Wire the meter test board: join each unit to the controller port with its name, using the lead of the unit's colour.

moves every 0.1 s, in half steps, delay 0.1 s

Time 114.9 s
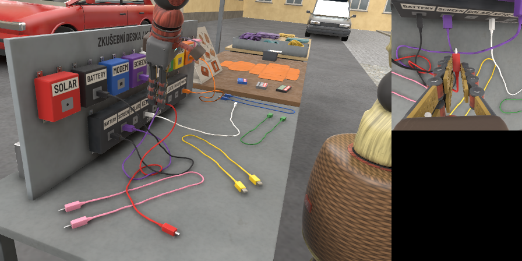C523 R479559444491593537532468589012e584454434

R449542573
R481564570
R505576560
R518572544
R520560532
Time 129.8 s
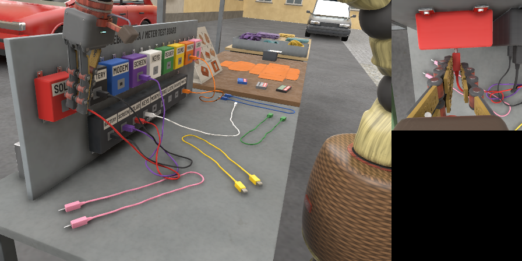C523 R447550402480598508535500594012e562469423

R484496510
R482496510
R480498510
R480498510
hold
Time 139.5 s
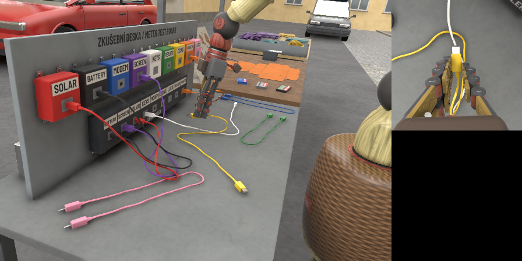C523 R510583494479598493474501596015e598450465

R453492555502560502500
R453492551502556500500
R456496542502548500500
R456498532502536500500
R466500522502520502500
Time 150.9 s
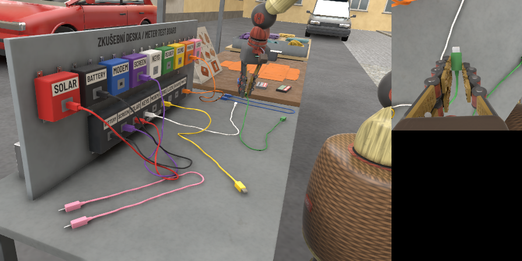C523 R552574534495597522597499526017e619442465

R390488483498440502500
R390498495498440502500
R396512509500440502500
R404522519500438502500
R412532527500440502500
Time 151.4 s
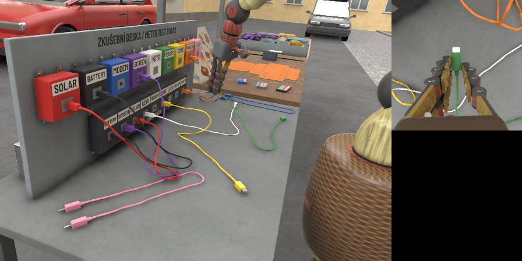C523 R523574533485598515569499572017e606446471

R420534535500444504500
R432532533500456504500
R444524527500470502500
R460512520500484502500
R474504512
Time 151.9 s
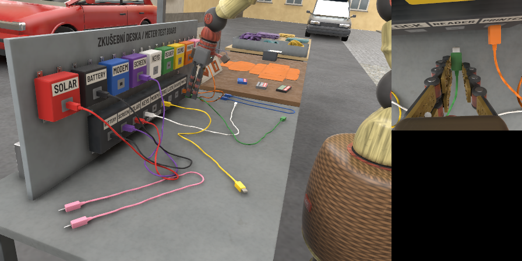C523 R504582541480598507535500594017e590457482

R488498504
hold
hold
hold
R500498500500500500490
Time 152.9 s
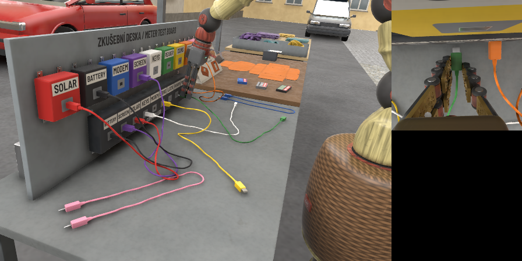C523 R500583543479598507534501594017e587460485

R492496502
R492496502
R492496502
R488496504500500502500
R486496504
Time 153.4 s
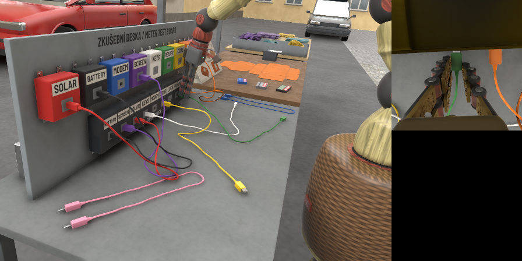C523 R498583543480598507535500594016e585461485

R486496506
R484496506
R480496508
R478496510
R484496506
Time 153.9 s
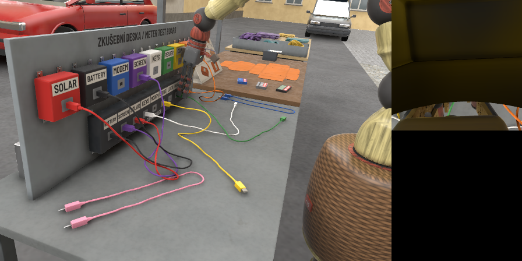C523 R496583544481598506535501594016e583463487

hold
R488496506
R492496504
R496496502
R500496500
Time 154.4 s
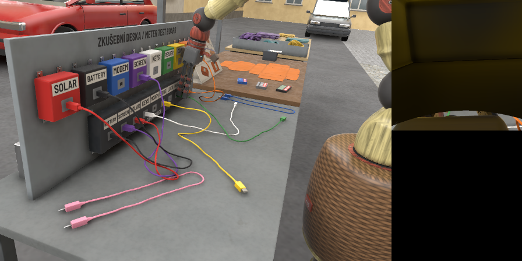C523 R496583544481598507534500594016e583463487

R502496500
hold
hold
R504494498500500500500
hold
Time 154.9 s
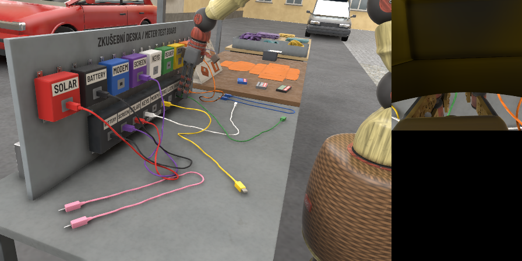C523 R496583544480598507534500594016e584462486

hold
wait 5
R504494498500500500523
hold
hold
hold
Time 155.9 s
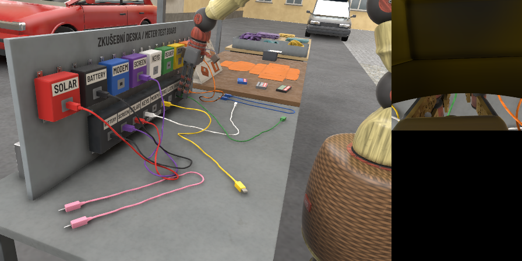C523 R496583544479598507534501594016e584462486

R502496498
hold
hold
hold
R502494498
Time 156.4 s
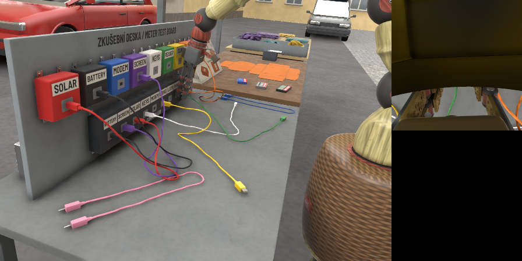C523 R497583544480598507534501594040e584462486

R506480496502500502500
R510462494502498502500
R520454470500484502500
R529462438500466500500
R537480406500450500500
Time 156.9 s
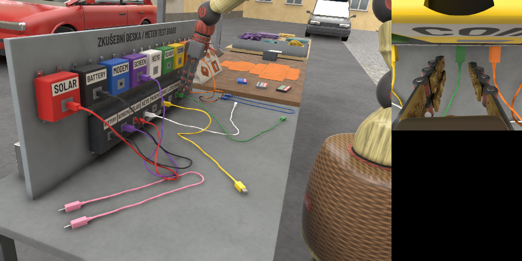C523 R499576540478597506526500596040e588458483

R541494384500438500500
R543506372500434498500
R543508370498432498500
R545508368498432498500
R545506368498432500500
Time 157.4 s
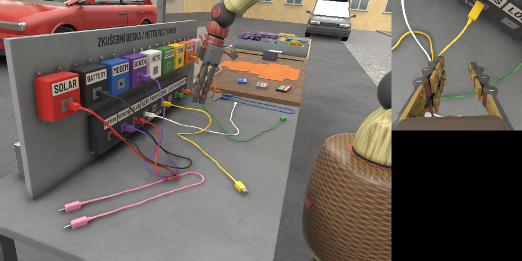C523 R510576509479597494470499595040e598449471

R545506368498432500500
R545506368498432498500
R543504368498432498500
R543504368496432500500
R543504370496432500500
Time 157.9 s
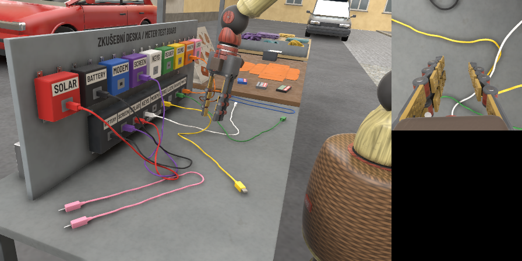C523 R521578474486598483420499560040e606445459

R541504370498432498500
R539504368498432498500
R537506370498434500500
R535510380496436500500
R531514390496440498500
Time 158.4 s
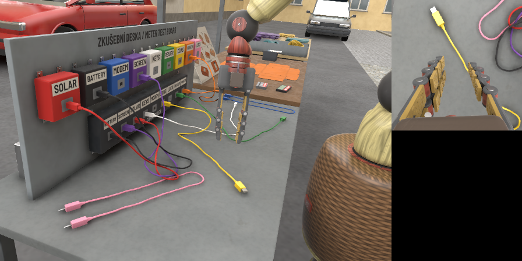C523 R531580439499598479400499502040e610444448

R523520412498450498500
R515526432498462500500
R510528458496474500500
R506524482496486500500
R504514496498494500500
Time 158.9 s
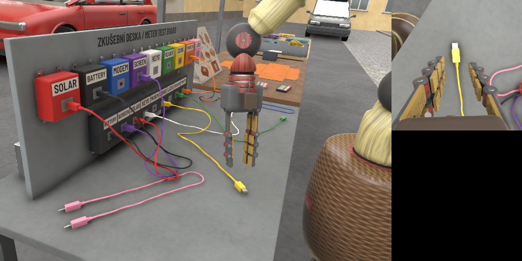C523 R535587420508598479406500466040e605446442

hold
R502498500
hold
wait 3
R502498504
hold
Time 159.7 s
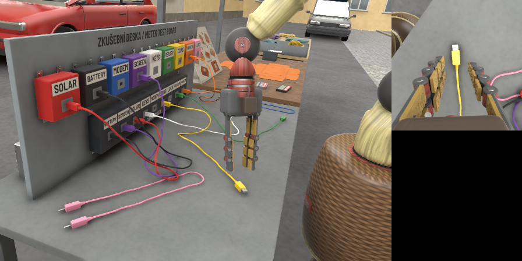C523 R535589420508597479406500465040e604447441

hold
R500496502
hold
R502502500500500500483
R504514496
R504524494
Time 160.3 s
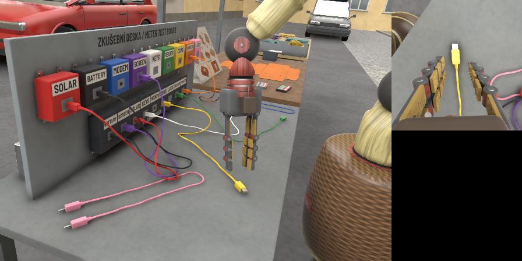C523 R535589420508597479406500465040e603447441

R504530494
R504530496
R502528500
R502524502
R502518502
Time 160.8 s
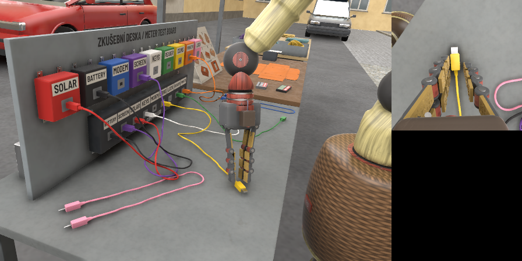C523 R536597419508597479406501465023e598451440

R502508500
hold
hold
R502500502498500500489
hold
hold
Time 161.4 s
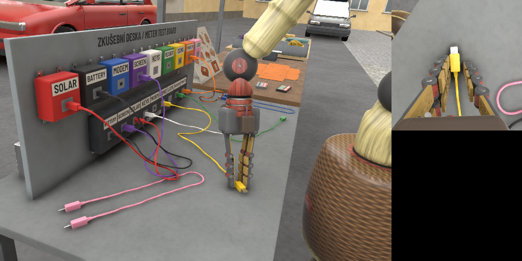C523 R536600419508597479406500465023e597452440

hold
R502500500500500502500
hold
hold
hold
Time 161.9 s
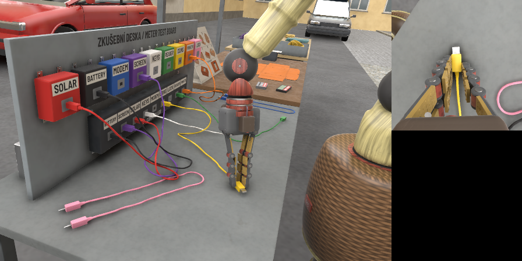C523 R536600419508597479406500465015e597452440

R504482510500504500500
R510466522500508500500
R517456548500518500500
R525460574500530500500
R531462594500538500500
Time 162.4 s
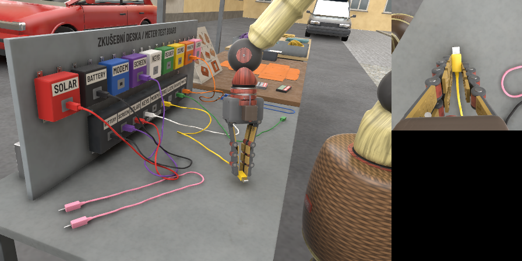C523 R538594426506597478403500474015e602449443

R535466604500542500500
R537468608502544498500
R537468610502546498500
R535466610502546498500
R533466610504544498500
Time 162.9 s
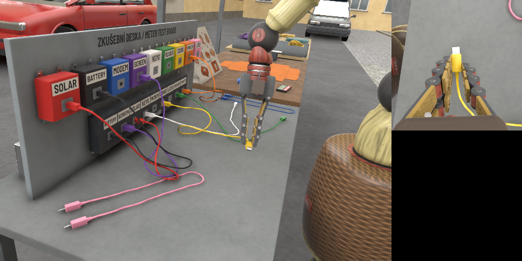C523 R547585454496597476401499514015e618443450

R529466610504544498500
R527466610502546498500
R527464610502546498500
R525464612502544498500
R523462612502544498500
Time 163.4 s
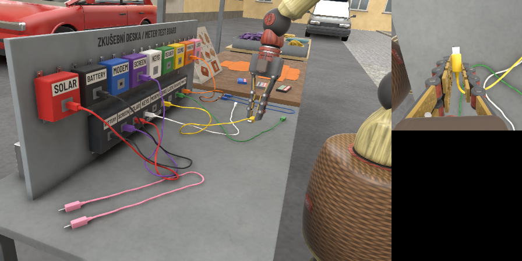C523 R555576483487597480415500553015e628440453

R521462612502546498500
R517462612502546498500
R511462612502548498500
R493458610502550498500
R471456602502552498500
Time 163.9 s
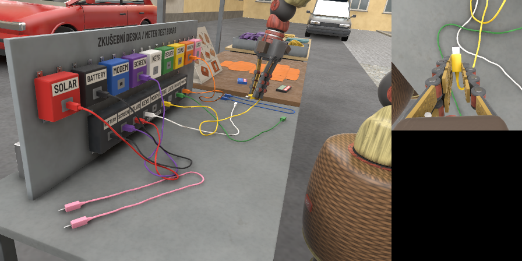C523 R559567513480597487445500584015e630439458

R443454587502552498500
R421454571502550498500
R407456559502548500500
R401458551502546502500
R398462543502546502500
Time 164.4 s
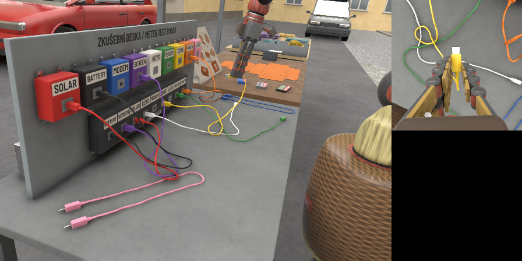C523 R540555533478598496488501599015e621440468

R396466539502546502500
R396476531502544502500
R398484523502540502500
R412492517502532502500
R430496513502522502500
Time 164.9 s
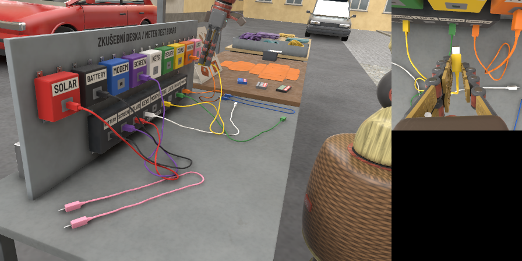C523 R512549543479598506527500596015e605445476

R454498509
R472500506500504502500
R488500502
hold
hold
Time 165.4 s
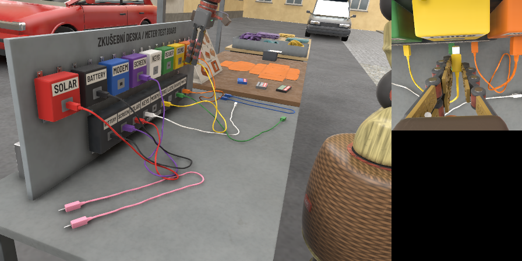C523 R503550545479597507535500594015e597450479

hold
hold
hold
R502496496
hold
hold
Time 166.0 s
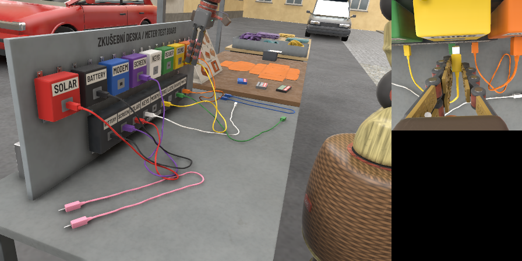C523 R503550545479597507534500594015e597450479

hold
R500496498500500500490
R494496498
R492496500
R492496500
R492496500
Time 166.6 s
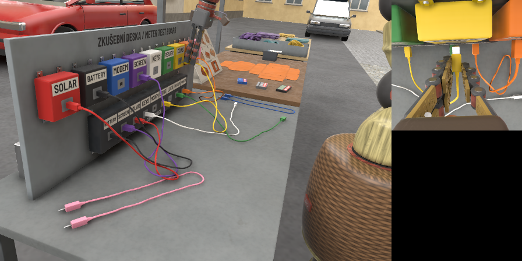C523 R501550545479598507535500594015e596450480

R492494502
R492496502
R492496502
R492496500
R490496502502500502500
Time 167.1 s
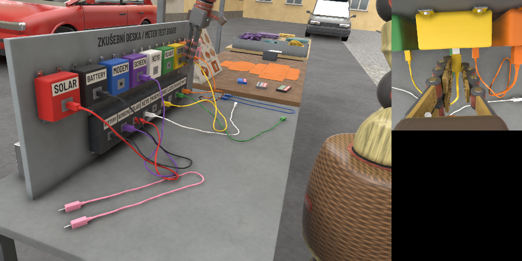C523 R499550546479598507535500594015e594451481

R488496502
R488496502
R486496504
R484496504
R486496504
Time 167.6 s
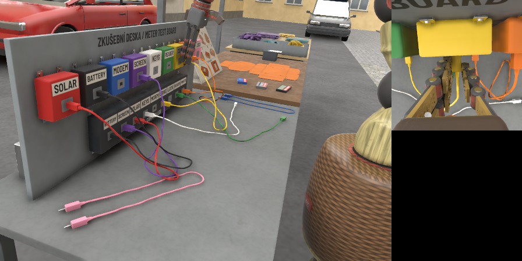C523 R497550547480598507534500594015e592453482

R486496502
hold
R490496502
R494496500
R500496498
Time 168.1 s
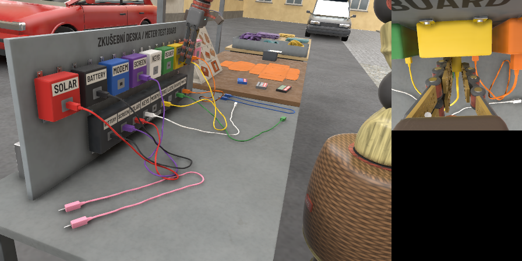C523 R497550547480598507534500594015e591453482

R502496496
R504496496
hold
hold
R504496496500500500525
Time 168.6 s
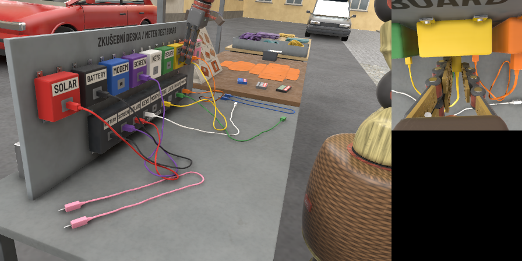C523 R497550547479597508535500594015e592452481

hold
hold
hold
hold
hold
hold
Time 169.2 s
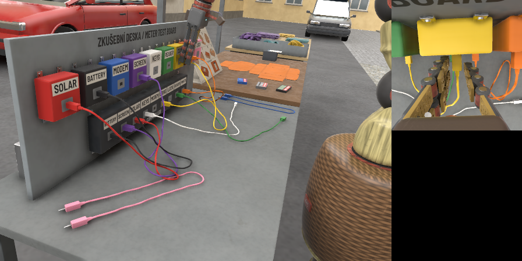C523 R497550547479597508535500594028e593452481

R500496498
R502488496
R508470492
R512458478500496500500
R513458446500492500500
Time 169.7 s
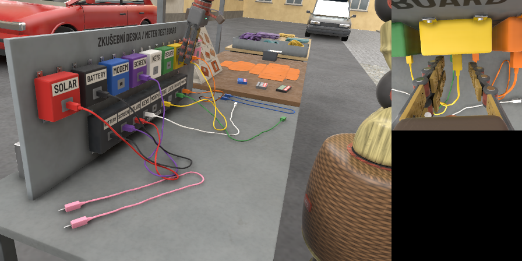C523 R497548546479597508535500594040e594451480

R509468414500488500500
R505480388500484500500
R501490374500482500500
R501496370500482500500
R501498370498482500500
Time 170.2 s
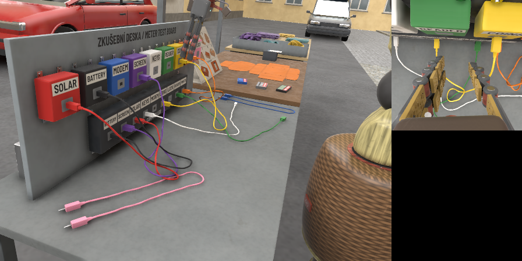C523 R499541523478597506523499597040e601444468

R501502368498482500500
R501504368498482498500
R499504370498482498500
R497506370498482500500
R495510370498482500500
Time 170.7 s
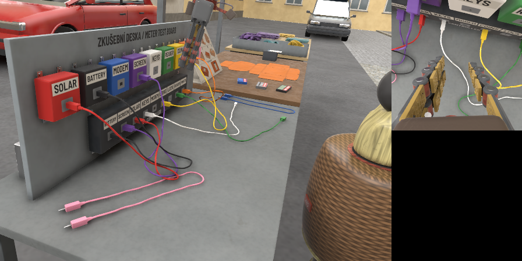C523 R498543488478597503507499600040e608440456

R495510370498482500500
R493512372496482500500
R491512372496482500500
R487516374498480500500
R483518374498480500500
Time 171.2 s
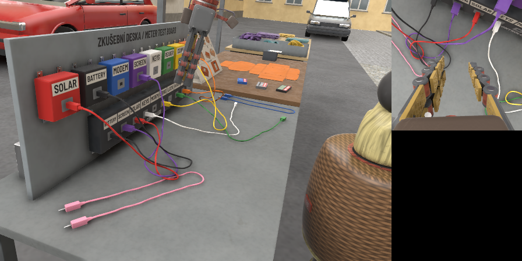C523 R496546453478597499491499600040e609440447

R479522374498480500500
R475526376498480500500
R471528380496480500500
R467532384496480500500
R459536386498478502500
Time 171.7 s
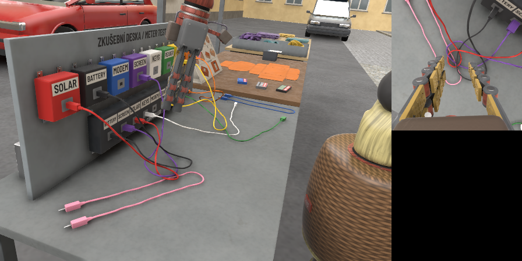C523 R490553420479598495473499596040e600443438

R451542389498478502500
R443548397498478502500
R435554407496478500500
R427560415496480500500
R423566429498482502500
